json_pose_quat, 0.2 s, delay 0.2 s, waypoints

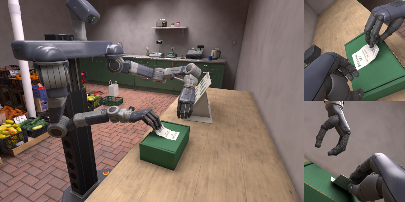R 485 -6 119, 82 7 -57, 57 5 82, 0, tips 15 40 124, 21 51 126, 4 52 126, -12 47 122, -28 49 110. L 561 103 150, -5 -3 -100, -10 99 -3, 26, tips 15 -26 124, 21 -67 126, 4 -68 125, -13 -68 122, -28 -70 110. Base. Camera 766 -654 503, -41 84 -34, 90 44 1
{"right": {"position": [0.485, -0.006, 0.119], "rotation": [0.312, 0.599, 0.654, 0.339], "gripper": 0.000, "thumb": [0.015, 0.040, 0.124], "index": [0.021, 0.051, 0.126], "middle": [0.004, 0.052, 0.126], "ring": [-0.012, 0.047, 0.122], "little": [-0.028, 0.049, 0.110]}, "left": {"position": [0.561, 0.103, 0.150], "rotation": [0.024, 0.052, -0.998, 0.015], "gripper": 0.026, "thumb": [0.015, -0.026, 0.124], "index": [0.021, -0.067, 0.126], "middle": [0.004, -0.068, 0.125], "ring": [-0.013, -0.068, 0.122], "little": [-0.028, -0.070, 0.110]}, "base": [0.000, 0.000, 0.000]}

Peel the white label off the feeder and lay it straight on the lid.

{"right": {"position": [0.483, -0.007, 0.118], "rotation": [0.311, 0.598, 0.656, 0.340], "thumb": [0.016, 0.049, 0.121], "index": [0.020, 0.046, 0.124], "middle": [0.005, 0.049, 0.125], "little": [-0.028, 0.050, 0.109]}, "left": {"position": [0.561, 0.103, 0.151], "rotation": [0.023, 0.055, -0.998, 0.017], "middle": [0.004, -0.068, 0.126]}}
